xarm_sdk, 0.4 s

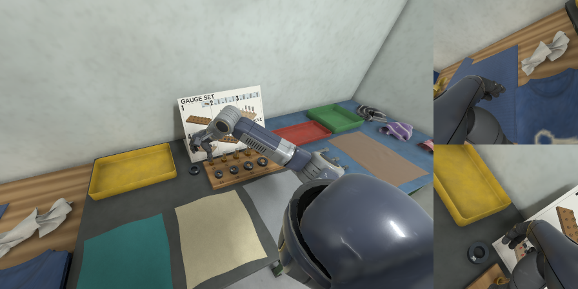R 537 -269 117, -1 0 -100, 97 23 -1, 65, tips 14 7 124, 24 87 125, 7 87 125, -10 40 66, -21 39 60. L 372 442 222, 0 0 -100, -98 -21 0, 96, tips 15 12 123, 21 -106 124, 4 -106 125, -13 -107 122, -28 -104 102. Base. Head -34 41. Camera 102 -47 600, 62 -42 -66, -56 -83 0
right.set_servo_cartesian([536.7, -269.5, 117.0, -179.5, -0.2, 103.5])
right.set_gripper_position(578)
right.move_thumb(14.4, 6.8, 124.2)
right.move_index(23.8, 87.0, 125.2)
right.move_middle(6.5, 87.1, 125.3)
right.move_ring(-10.0, 40.2, 66.0)
right.move_little(-21.1, 38.7, 59.6)
left.set_servo_cartesian([371.7, 441.6, 222.5, 179.9, 0.0, -78.1])
left.set_gripper_position(850)
left.move_thumb(15.1, 12.0, 123.1)
left.move_index(21.1, -105.7, 124.2)
left.move_middle(4.0, -106.2, 125.3)
left.move_ring(-12.5, -106.9, 121.5)
left.move_little(-28.1, -104.4, 102.2)
base.move(0.0, 0.0, 0.0)
head.move(-34.2, 41.4)

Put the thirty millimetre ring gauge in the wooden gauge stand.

right.set_servo_cartesian([566.2, -240.6, 90.2, -179.9, -0.3, 107.2])
right.set_gripper_position(581)
right.move_thumb(14.6, 6.5, 124.2)
right.move_index(23.7, 87.2, 125.2)
right.move_middle(6.5, 87.3, 125.4)
right.move_ring(-10.0, 40.2, 66.2)
right.move_little(-20.8, 38.8, 59.6)
left.set_servo_cartesian([371.7, 441.8, 222.4, 179.9, -0.1, -78.1])
